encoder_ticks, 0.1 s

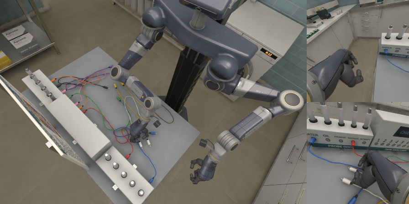R joints 0 50 -74 90 12 -87 107, 477 116 39, 9 41 -91, 93 -37 -7, 10, tips 17 29 106, 18 65 107, 6 43 74, -10 40 66, -21 39 59. L joints 101 97 -103 114 69 -35 69, 438 403 130, 24 -35 -91, -82 -58 0, 10, tips 17 -29 106, 18 -64 108, 7 -44 74, -10 -40 66, -21 -39 60. Torso joints 579. Base. Camera 685 279 982, -40 -26 -88, -68 73 10
2049,2617,1208,3073,2181,1060,3265,10,17,29,106,18,65,107,6,43,74,-10,40,66,-21,39,59,3193,3152,872,3343,2833,1652,2838,10,17,-29,106,18,-64,108,7,-44,74,-10,-40,66,-21,-39,60,579,0,0,2048

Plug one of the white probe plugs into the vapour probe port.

2030,2599,1214,3030,2176,1097,3278,6,17,28,106,18,64,107,6,43,75,-11,40,66,-21,40,59,3194,3152,872,3344,2832,1651,2839,10,17,-29,106,17,-65,107,7,-44,74,-10,-40,66,-22,-39,60,579,0,0,2048
